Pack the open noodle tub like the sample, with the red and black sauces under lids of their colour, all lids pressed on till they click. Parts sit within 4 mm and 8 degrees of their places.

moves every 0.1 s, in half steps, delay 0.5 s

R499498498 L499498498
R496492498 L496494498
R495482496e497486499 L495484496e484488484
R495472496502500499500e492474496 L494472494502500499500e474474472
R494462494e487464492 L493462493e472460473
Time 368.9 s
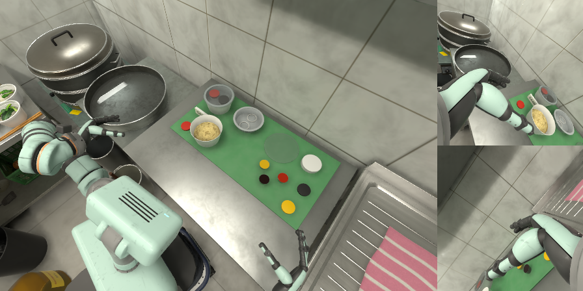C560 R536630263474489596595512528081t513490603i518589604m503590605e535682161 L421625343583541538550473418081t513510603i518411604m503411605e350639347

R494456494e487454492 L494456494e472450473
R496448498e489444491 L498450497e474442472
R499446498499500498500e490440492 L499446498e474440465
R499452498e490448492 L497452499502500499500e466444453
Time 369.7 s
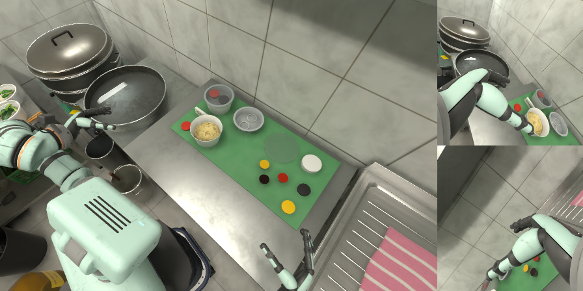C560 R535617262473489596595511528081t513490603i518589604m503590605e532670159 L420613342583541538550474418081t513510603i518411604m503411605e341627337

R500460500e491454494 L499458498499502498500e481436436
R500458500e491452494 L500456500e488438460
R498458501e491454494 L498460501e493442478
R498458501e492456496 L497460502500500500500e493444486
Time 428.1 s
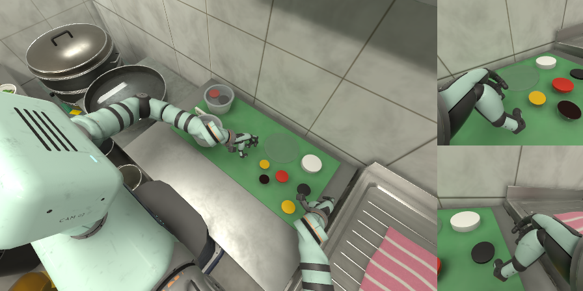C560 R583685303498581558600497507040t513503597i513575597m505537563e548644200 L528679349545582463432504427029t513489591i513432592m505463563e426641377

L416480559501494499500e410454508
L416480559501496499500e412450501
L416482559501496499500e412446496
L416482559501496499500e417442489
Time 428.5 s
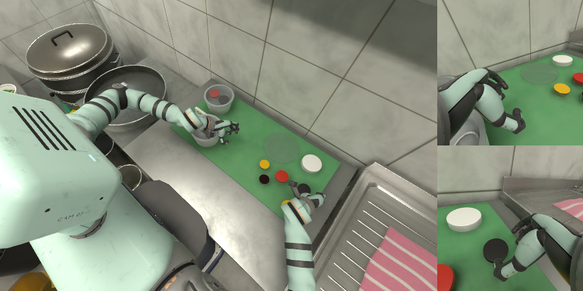C560 R582691309505582557600500491040t513503597i513575597m505537563e544656212 L510674362547581466435506425029t513489591i513432592m505463563e406636383

L416484559501494499500e423440483
L418484558501494499500
L418484558501496499500
L418484558501496499500
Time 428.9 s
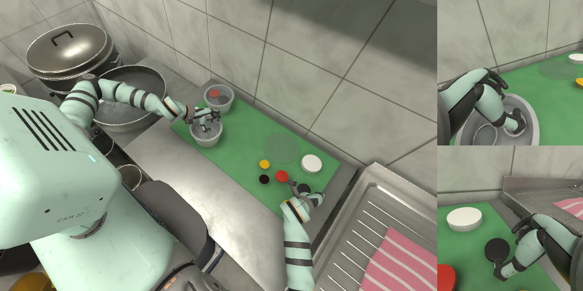C560 R582691309505582557600500491040t513503597i513575597m505537563e544657213 L491670375549581469438508422029t513489591i513432592m505463563e385626385

L416486557501494499500
L416488557503494497500
L418488558503496497500
L418490558501496499500
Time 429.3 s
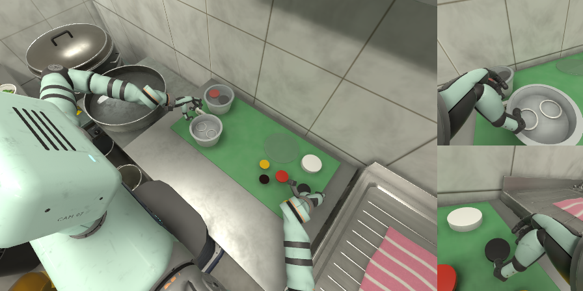C560 R582691310506582557600500491040t513503597i513575597m505537563e544657213 L472667388552581472441509420029t513489591i513432592m505463563e368613381

L421490555501494499500
L428490549
L443492535500496500500
L462494524
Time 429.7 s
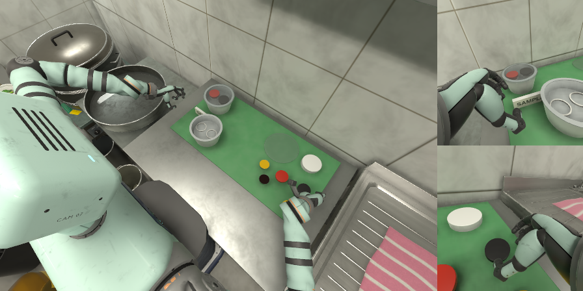C560 R582691310506582557600500491040t513503597i513575597m505537563e544657213 L454665401554580475445512418029t513489591i513432592m505463563e356600374

L482496510
hold
hold
hold
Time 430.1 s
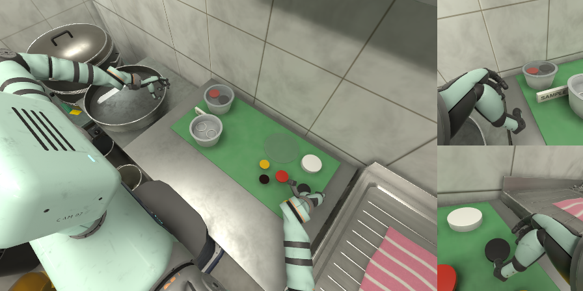C560 R582691310506582557600500491040t513503597i513575597m505537563e544657213 L437663413556580478447513416029t513489591i513432592m505463563e353590369

L499496499501500499500
R499498499
R500506506 L499498496
R501514516
R500520518
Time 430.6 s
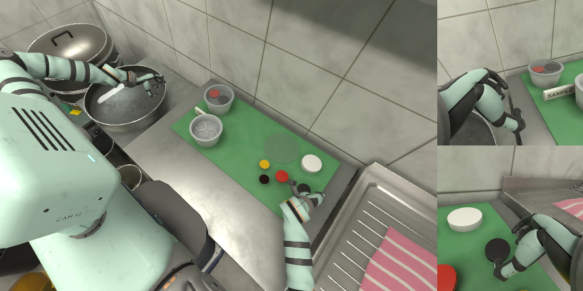C560 R582691310506582557600500491040t513503597i513575597m505537563e544657213 L434662416556580478448513415029t513489591i513432592m505463563e352588368

R502522517501500501500
R501518510
R500512503
R499506499
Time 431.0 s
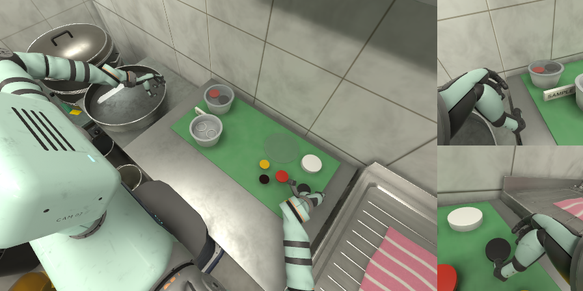C560 R582691310506582557600500491040t513503597i513575597m505537563e544657214 L433662416556580479448514416029t513489591i513432592m505463563e352588367

hold
Rt499500500
hold
Rt499503497i500497497
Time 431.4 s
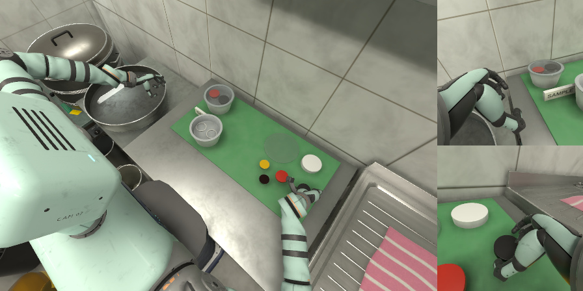C560 R582696314505582557600500491040t513503597i513575597m505537563e543660218 L434663416556580479448514416029t513489591i513432592m505463563e352588367

R500502500t499505494i500495494
R501504499i500495495e503496500
R500502497t499504496i500495497
R500500497t500506498i500495499
Rt500502500i500499500
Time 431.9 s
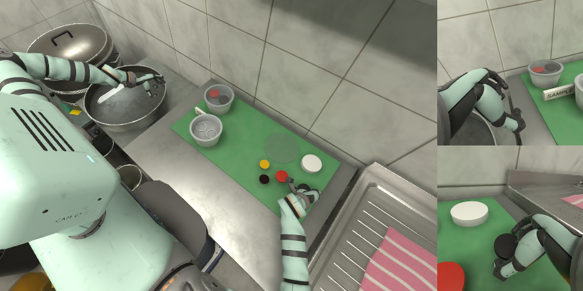C560 R582697314505582557600501491040t514504597i513575597m505537563e543660218 L433662416556580479448514416029t513489591i513432592m505463563e352589367

Rt500502500i500499500m500500498
Rm500500497
R500498497
Rm500500498
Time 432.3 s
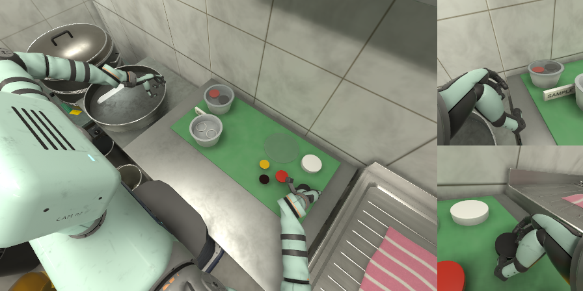C560 R582698315505582557600500491031t513509591i513569592m505537563e543660218 L434662416556580479448514416029t513489591i513432592m505463563e352588367

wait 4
R501500499
hold
hold
R499482499
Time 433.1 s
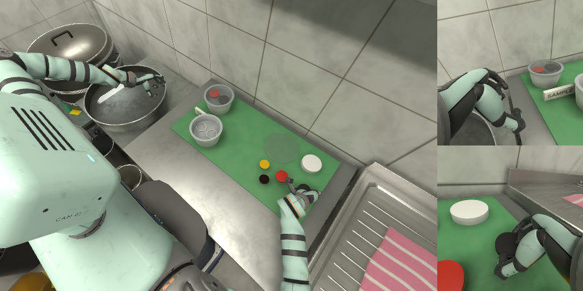C560 R582698315505582557600500491031t513510591i513569592m505537559e543660218 L433662416556580479448514416029t513489591i513432592m505463563e352588367

R493466498
R474458502497506500500
R450460505493512501500 L499496499
R426466510489516502500e471538545
R410474514487520504500e453550561
R404484514487522504500e431558573
R403492515487520504500
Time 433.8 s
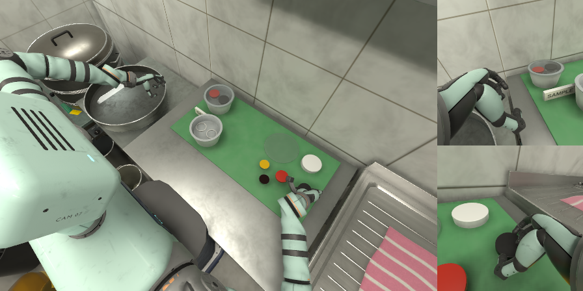C560 R581695315505582557600500491031t513510591i513569592m505537559e544659218 L434663416556580479448514416029t513489591i513432592m505463563e352588368

R407494514487520504500e390558581
R416490511487520504500e384544578
R436490507489514502500e412524558
R457492504493510501500
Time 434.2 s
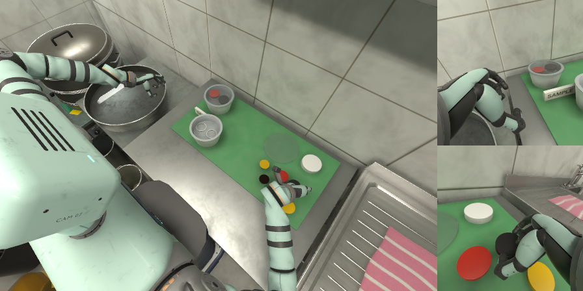C560 R567688316510586550598501479031t513510591i513569592m505537559e537667226 L433662416556580479448514416029t513489591i513432592m505463563e352588367

R480496502
R494496500
L502496496
hold
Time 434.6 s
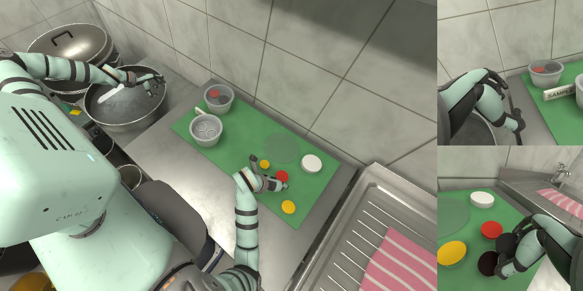C560 R547687319514591540593501464031t513510591i513569592m505537559e514679242 L433663416556580479448514416029t513489591i513432592m505463563e352588368

R500500500499500501500
R506506513494500503500
R513512526490500504500
R511518527491500505500
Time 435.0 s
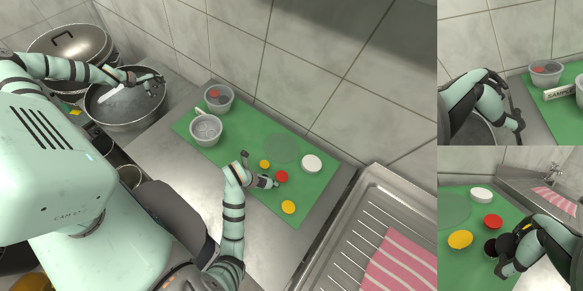C560 R541686319516592536592500460031t513510591i513569592m505537559e507680247 L433662416556580479448514416029t513489591i513432592m505463563e352588368

R509518522493500504500
R505514509
R500512497
R496508490503500500500
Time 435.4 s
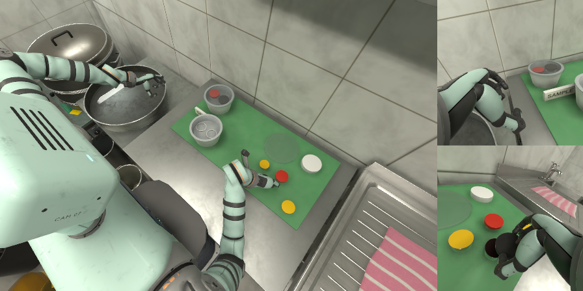C560 R542687321515593534592500460031t513510591i513569592m505537559e507680249 L433662416556580479448514416029t513489591i513432592m505463563e352588368

R495500486504500499500
R496498487e507502483
R496500487506500497500
R496502490516500494500
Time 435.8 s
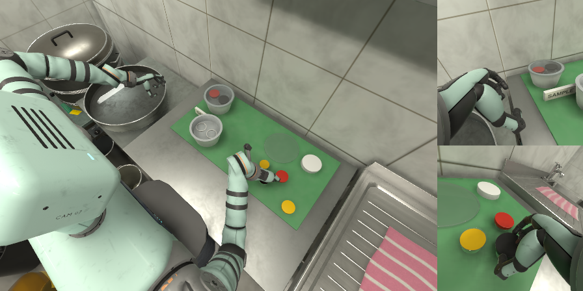C560 R544691326513595528592500460031t513510591i513569592m505537559e508678254 L434663416556580479448514416029t513489591i513432592m505463563e352588367

R499504493525500489500
R499504493530500486500
R499504493529500487500e512502454
R499502496519500494500
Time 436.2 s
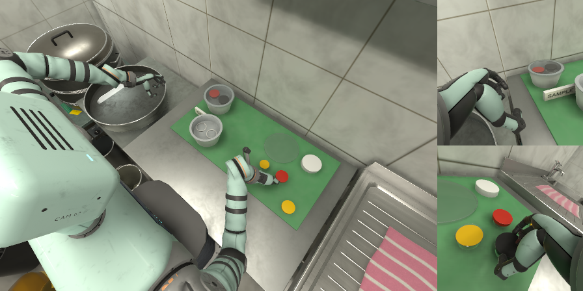C560 R543692324513594530592500460031t513510591i513569592m505537559e509679251 L433662416556580479448514416029t513489591i513432592m505463563e352588367

hold
hold
hold
Rt499501500m500500499
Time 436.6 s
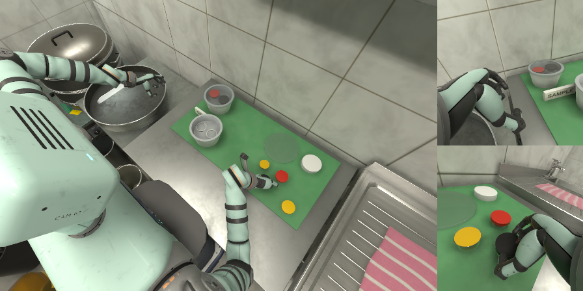C560 R543693323520587546592500460031t513510591i513569592m505537559e513679241 L433662416556580479448514416029t513489591i513432592m505463563e352588368

Rt499500500i500499500
Rt500499501i500501501m500500501
Ri500502502m500500501
Rt502498503i500502503
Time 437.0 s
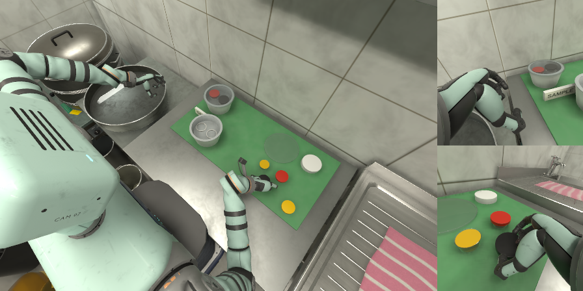C560 R542694323522582552592501460031t513510591i513569592m505537559e513680238 L433663416556580479448514416029t513489591i513432592m505463563e352588368

hold
Rt500498502i500501502
Rm500500501
R500496497t499499500m500500502
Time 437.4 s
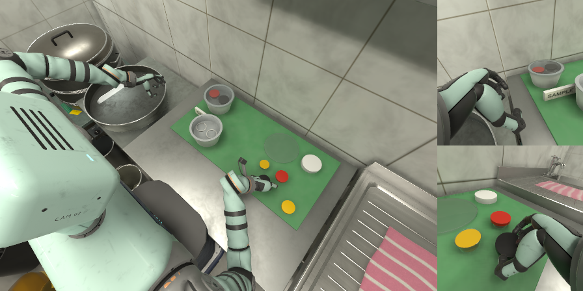C560 R542694323522582552592501460031t512509592i513570592m505537558e513680238 L433662416556580479448514416029t513489591i513432592m505463563e352588368

R500490497t499499500m500500502e491502502
R500486497m500500502e486504505
R500484497e484504506
R500484497e484504506
Re490502504
hold
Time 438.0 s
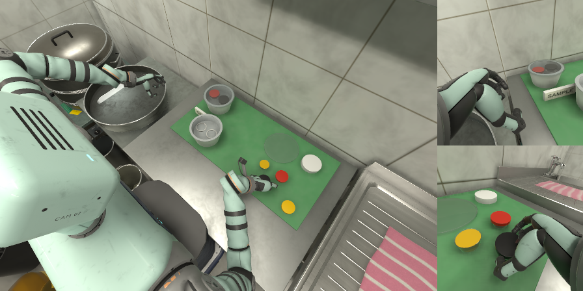C560 R542694323522582552592501460035t513507595i513573596m505537560e513680238 L433662416556580479448514416029t513489591i513432592m505463563e352588368

hold
Rt500505496i500495496
Rt501511496i501490496
Rt501511497i501489497
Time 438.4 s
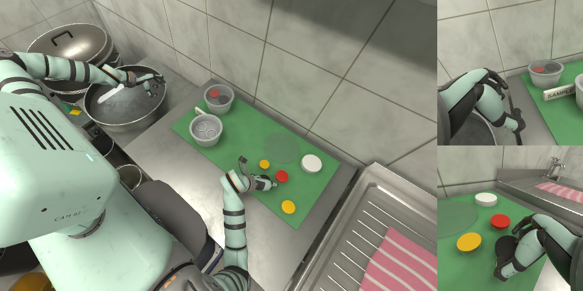C560 R542691323522582552592501460036t513506595i513573596m505537562e510680239 L433662416556580479448514416029t513489591i513432592m505463563e352588368

Rt500505499i500501500
Rt501510497i502491496m500500498
Rt500501499i500497499m500500501
Rm500500501
Rt500498501
